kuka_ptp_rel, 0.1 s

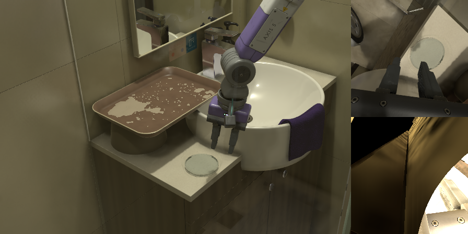R joints -33 19 9 89 -18 86 45, 363 6 416, 0 0 -100, 0 -100 0, 94. L joints 71 21 -14 108 12 24 -115, 92 622 88, 5 13 -99, 36 92 14, 34. Torso joints 246. Camera -838 762 761, 85 -2 -53, -6 -100 -5

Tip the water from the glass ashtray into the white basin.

R: PTP_REL {A1 0.03, A2 -0.08, A3 0.00, A4 0.07, A5 0.01, A6 -0.02, A7 -0.03}
L: PTP_REL {A1 0.89, A2 1.93, A3 0.91, A4 -0.62, A5 0.66, A6 -1.35, A7 -0.62}
